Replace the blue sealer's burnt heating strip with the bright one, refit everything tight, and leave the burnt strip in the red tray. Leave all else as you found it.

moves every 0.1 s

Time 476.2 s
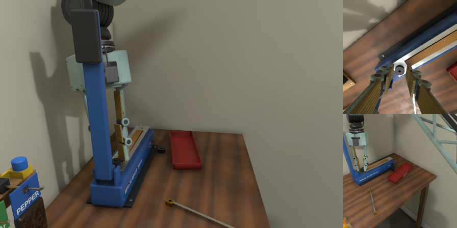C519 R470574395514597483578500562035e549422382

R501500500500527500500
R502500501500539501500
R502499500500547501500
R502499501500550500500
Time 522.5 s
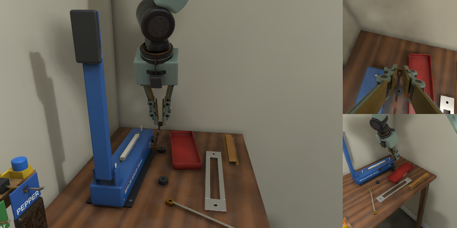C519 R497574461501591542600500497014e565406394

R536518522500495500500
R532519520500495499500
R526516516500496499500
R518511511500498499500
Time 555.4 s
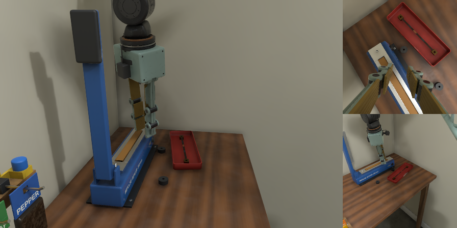C519 R485571435502598517562512422040e562406388

R516504516494535506500
R515507515494534505500
R515508515493534504500
R514509515493534504500
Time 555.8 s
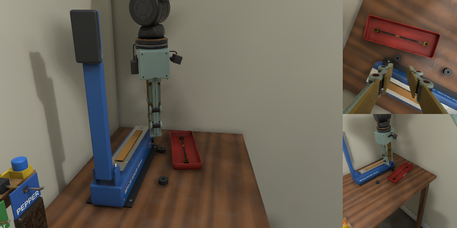C519 R492574442501600507512507401040e566406398

R513510514494530503500
R511511511496525502500
R507512508497517501500
R504513505498509500500
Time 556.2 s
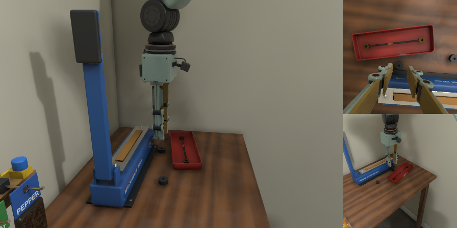C519 R496579446500600501479500402040e568409406

R502514503499504500500
R500514500
R500511499
R500507500
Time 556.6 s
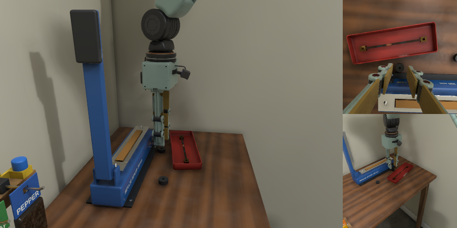C519 R496585447500600500476500403040e566413408

R500503500
hold
hold
hold
R500503500
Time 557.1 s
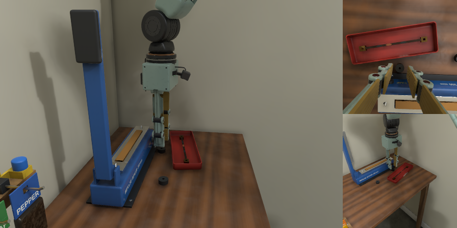C519 R496585447500600500477500403040e566413408

R500505500
R499509501
R500511501
R500511500
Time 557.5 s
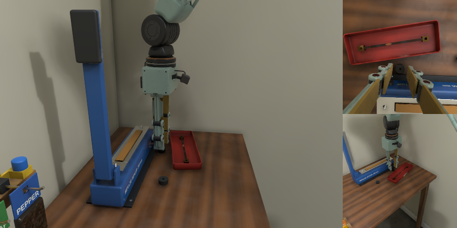C519 R496588447500600500477500403040e564416409

R500509500
R500506500
R500505500
hold
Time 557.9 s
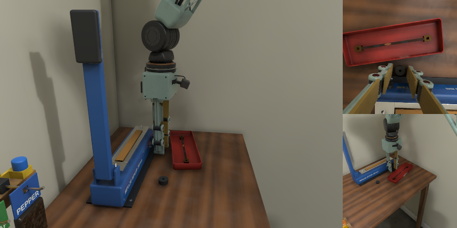C519 R496592447500600500477500403040e563418409

hold
R500500500500500500480
hold
R500500500
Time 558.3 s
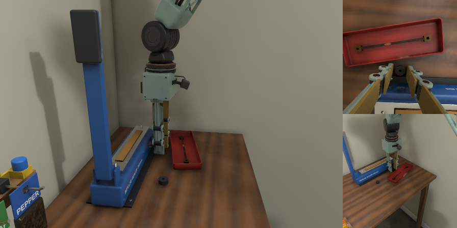C519 R496592447500600500477500403033e563418409

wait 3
R500500500500500500494
hold
hold
R500497500
R500493500
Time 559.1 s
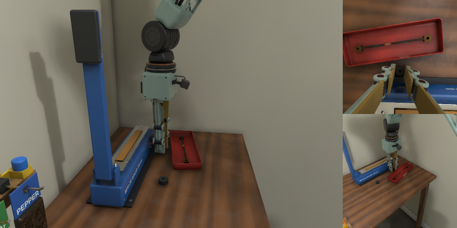C519 R496592447500600500477500403025e563417409

R500487500
R500483500
R500479500
R500479500
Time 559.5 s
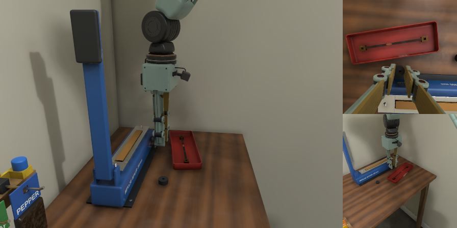C519 R496585447499600500477500403025e566413408

R500482500500497499500
R499485501500493499500
R497490502500487500500
R496492502500481500500
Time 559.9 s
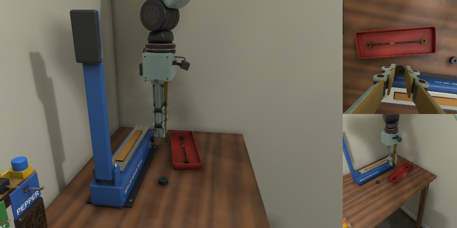C519 R496578447500600500488500401025e568409406

R495493503500475500500
R494493504500471500500
R493494504500470500500
R494494503500471500500
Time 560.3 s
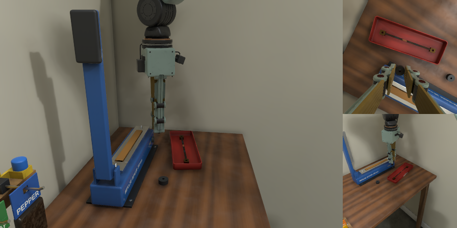C519 R493575449500600500530500405025e568409407

R494494503500471500500
R493494504500470500500
R494494504500470500500
R494494504500471500500
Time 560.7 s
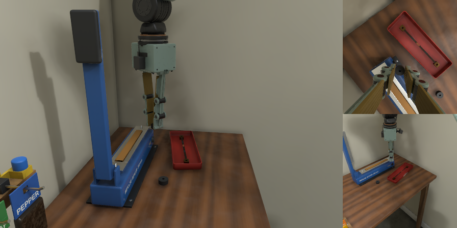C519 R490572450501600500569500428025e568410407

R494494504500471501500
R494495503500471500500
R494495504500470500500
R493495504501470500500
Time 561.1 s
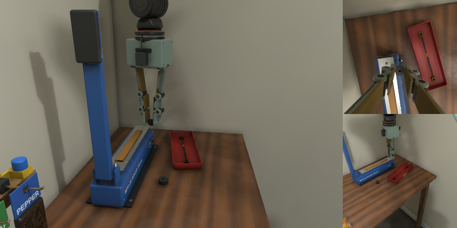C519 R488569452500600500594500466025e567410407

R492497505500470501500
R492497504500471501500
R492498505500471500500
R492498505500470500500
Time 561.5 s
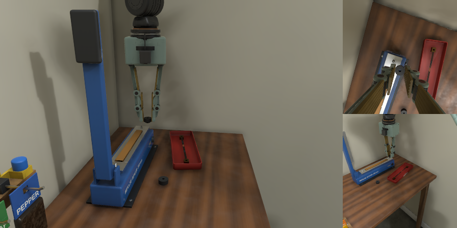C519 R484568454500600500599500511025e566412408

R492498505500470501500
R493498504500471501500
R492498505501472501500
R493500505501473500500
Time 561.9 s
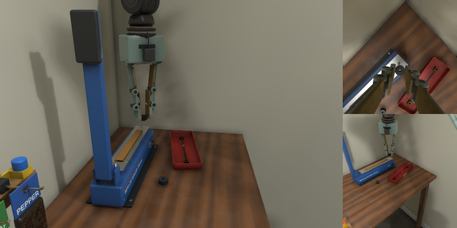C519 R481567456500600500584500554025e565415409

R495503503500479500500
R496505502500486500500
R498506501500493500500
R499507500500497501500
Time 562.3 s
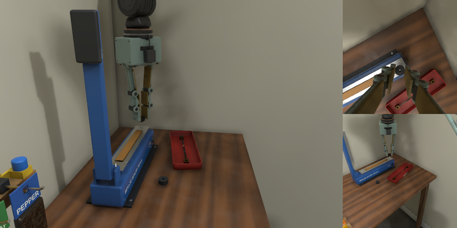C519 R479569457500600500569500572025e563417409

R500506500
R500504500
hold
hold
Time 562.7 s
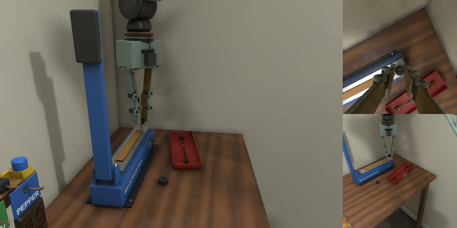C519 R479571457499600500569500573025e563418410

hold
R500501500500500499500
R501502500
R501504500
R501505500
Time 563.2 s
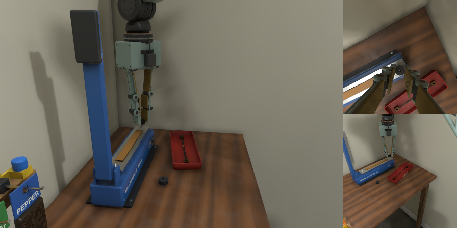C519 R479572457500600500569500573025e563419410

R500505500
R500505500
R500505500
R500506500
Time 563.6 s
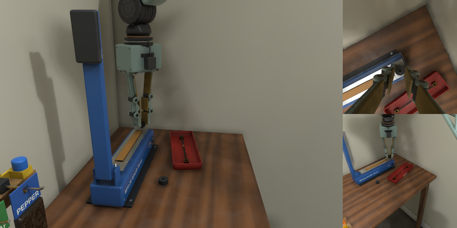C519 R479574457500600500569500573025e562420410

R500504500
R500500500
hold
hold
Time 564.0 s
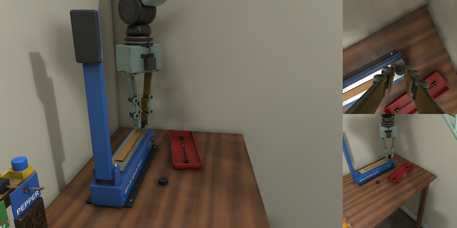C519 R479574457500600500569500573025e562420410

hold
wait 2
R500500501500513500500
R499500501500528500500
R500500501501536500500
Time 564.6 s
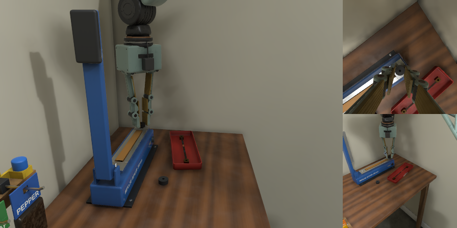C519 R479574457500600500578500562025e562420410

R500500500501538500500
R500500500500539500500
R500500501500540500500
R500500501500540500500
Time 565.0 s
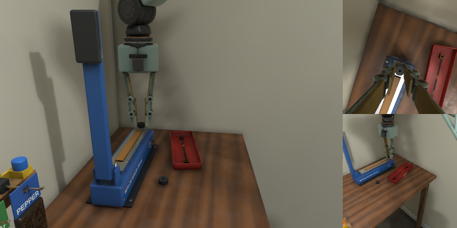C519 R479574457500600500600500508024e562420410

R500500501500540500500
R500500501500540500500
R500500500501540500500
R500500500501540500500
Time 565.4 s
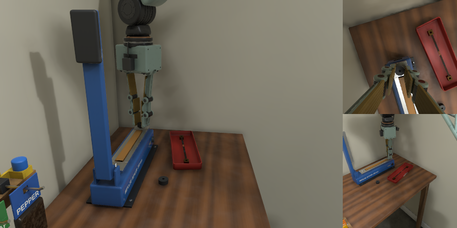C519 R479574457500600500581500442024e562420410

R501500501500539500500
R501500501500539500500
R501500501500540500500
R501500500500540500500
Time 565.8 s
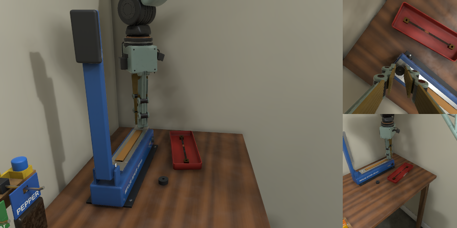C519 R479574457500600500533500406024e562420410

R501500500500540500500
R501500500500540500500
R501500500500540500500
R501500500500539500500
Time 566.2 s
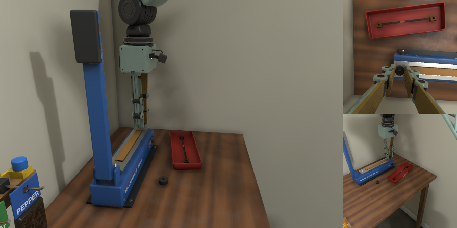C519 R479574457500600500472500404024e562420410

R501500500500540499500
R501500500500540499500
R501500500500540500500
R501500500500540500500
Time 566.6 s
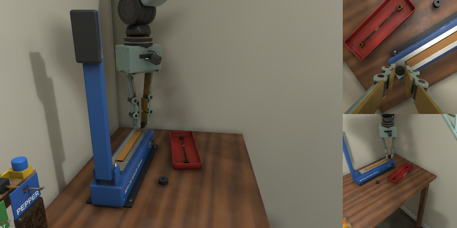C519 R479574457500600500422500438024e562420410

R501500500500540500500
R500500500500540500500
R500500500500540500500
R500500500500539500500
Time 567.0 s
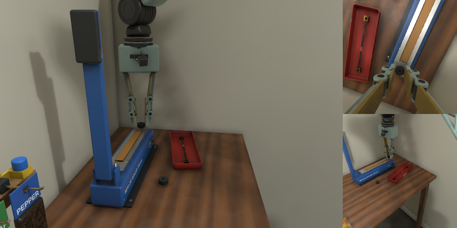C519 R479574457500600500400500495024e562420410

R500500500500540500500
R500500500500540500500
R500500500500539500500
R500500500500539500500
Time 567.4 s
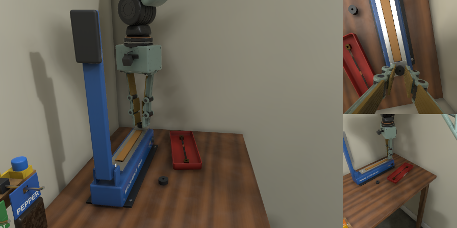C519 R479574457500600500415500553024e562420410

R500500500500540500500
R500500500500539500500
R500500500500539500500
R500500500500538500500
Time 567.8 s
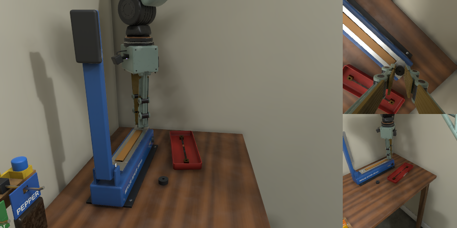C519 R479574457500600500461500592024e562420410

R500500500500535500500
R500500500500524500500
R500500500500510500500
hold
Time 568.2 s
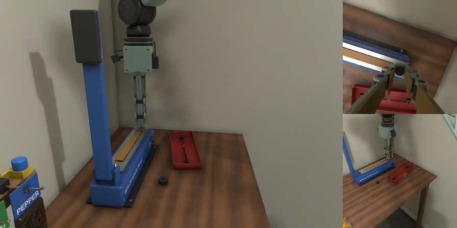C519 R479574457500600500496500600024e562420410

hold
R500500500500500500512
hold
hold
hold
